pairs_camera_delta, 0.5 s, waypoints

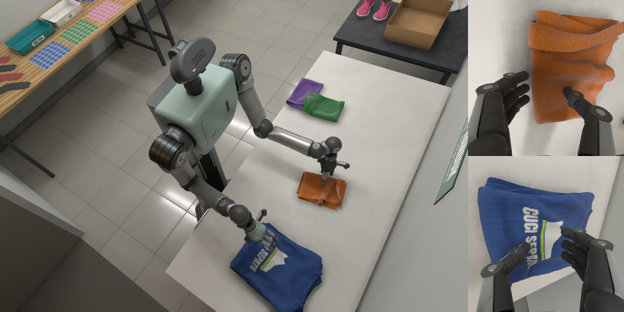R 138 371 1308, 50 62 60, 71 9 -70, 50, tips 0 -35 145, 23 33 147, 0 33 146, -23 33 147. L 463 107 1546, 7 67 74, -44 69 -58, 55, tips 0 37 145, 23 -36 147, 0 -35 147, -23 -35 147. Base. Camera 2266, -14 -52 -84

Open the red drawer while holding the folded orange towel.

R: position x=+0 y=+0 z=+0 rotation rx=-0.1 ry=+0.0 rz=+0.0 grip=+1 thumb thumb_x=+0 thumb_y=+0 thumb_z=+0 index index_x=+0 index_y=+1 index_z=+0 middle middle_x=+0 middle_y=+1 middle_z=+0 ring ring_x=+0 ring_y=+1 ring_z=+0 | L: position x=+4 y=+8 z=+11 rotation rx=-0.3 ry=-1.2 rz=-0.1 grip=+1 thumb thumb_x=+0 thumb_y=+0 thumb_z=+0 index index_x=+0 index_y=+1 index_z=+0 middle middle_x=+0 middle_y=+0 middle_z=+0 ring ring_x=+0 ring_y=+0 ring_z=+0 | base forward=+0 left=+0 turn_left=+0.0
